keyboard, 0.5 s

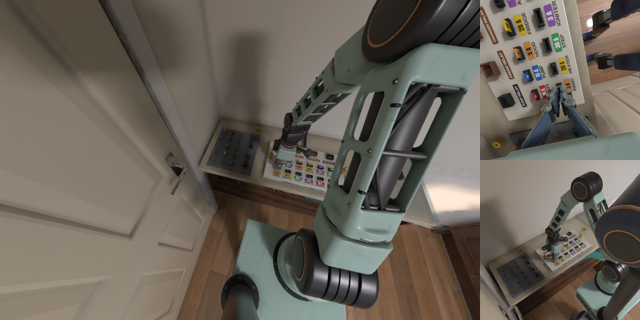R 181 648 379, -1 100 0, -26 0 -96, 3. Base. Camera 701, 0 84 54, 100 0 0

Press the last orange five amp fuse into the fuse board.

> r1 w1 z15
